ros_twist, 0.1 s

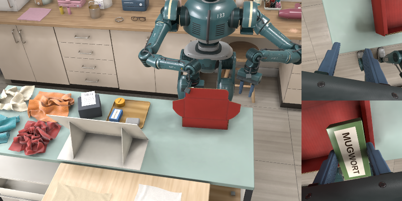R 484 -47 117, -1 -1 -100, 4 -100 0, 48. L 416 218 136, 18 -8 -98, -39 -92 0, 41. Base. Camera 1784 63 1273, -73 -19 -66, -19 98 -6

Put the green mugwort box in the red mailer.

right_twist: {linear: {x: 0.011, y: 0.253, z: -0.006}, angular: {x: 0.00, y: 0.00, z: 0.00}}
right_gripper: {position: 0.039}
left_twist: {linear: {x: 0.000, y: 0.000, z: 0.000}, angular: {x: 0.00, y: 0.00, z: 0.00}}
left_gripper: {position: 0.041}
cmd_vel: {linear: {x: 0.000, y: 0.000}, angular: {z: 0.00}}
